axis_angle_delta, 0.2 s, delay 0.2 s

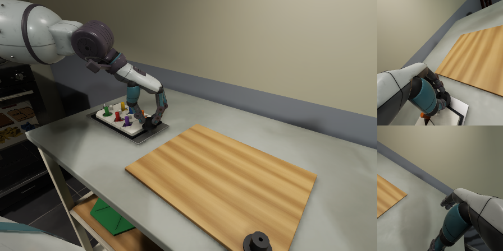R 383 -623 231, 1 0 -100, 94 -34 0, 119, tips 21 -14 152, 30 130 154, 6 130 155. L 668 -7 60, 0 0 -100, -53 85 0, 16, tips 21 -39 152, 34 -75 155, 9 -76 154. Camera 175 -281 362, 83 24 -51, 29 -96 3

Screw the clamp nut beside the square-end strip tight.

right position: -0.1 0.0 0.0; thumb: 0.0 0.0 0.0; index: 0.0 0.0 0.0; middle: 0.0 0.0 0.0
left position: 0.0 0.0 0.1; rotation: 0.02 0.02 1.00 17.6; gripper: 0.1; thumb: 0.3 -2.0 -0.7; index: -0.2 1.0 -0.3; middle: 0.0 1.0 -0.4
